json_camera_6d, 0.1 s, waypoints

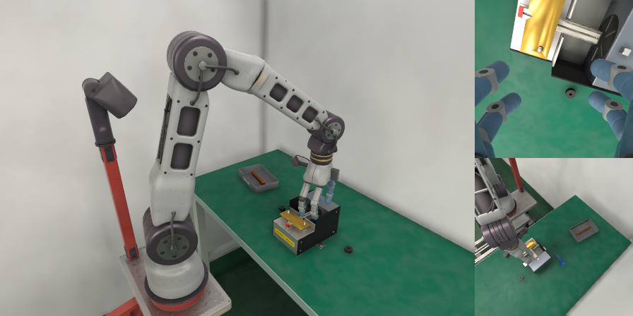R 233 140 937, 2 89 45, 60 -37 71, 78, tips 19 -51 147, 18 43 146, -18 45 147, -18 -44 146. Base. Camera 715, -3 -89 -46
{"arm": {"position": [0.233, 0.140, 0.937], "rotation": [-0.799, -0.258, 0.543, 0.601, -0.374, 0.706], "gripper": 0.078, "thumb": [0.019, -0.051, 0.147], "index": [0.018, 0.043, 0.146], "middle": [-0.018, 0.045, 0.147], "ring": [-0.018, -0.044, 0.146]}, "base": [0.000, 0.000, 0.000]}

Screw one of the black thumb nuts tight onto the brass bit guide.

{"arm": {"position": [0.259, 0.142, 0.925], "rotation": [-0.900, -0.178, 0.397, 0.434, -0.416, 0.799], "gripper": 0.054, "thumb": [0.019, -0.039, 0.147], "index": [0.018, 0.028, 0.146], "middle": [-0.018, 0.030, 0.147], "ring": [-0.018, -0.029, 0.146]}, "base": [0.000, 0.000, -0.001]}
